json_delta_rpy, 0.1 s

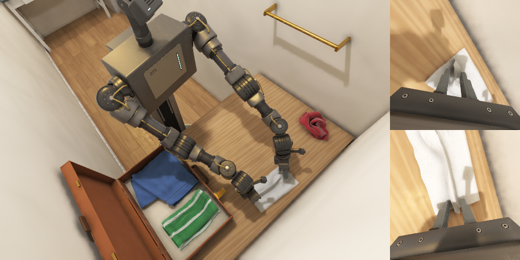R 707 -101 810, 31 12 -94, 92 -30 27, 28. L 763 100 811, 44 -21 -87, 39 -83 39, 25. Base. Camera 749 -359 1927, -41 28 -87, 74 66 -14

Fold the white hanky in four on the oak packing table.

{"right": {"grip": 0.19}, "left": {"position": {"x": 0.0, "y": -0.4, "z": -0.7}, "grip": 0.18}}
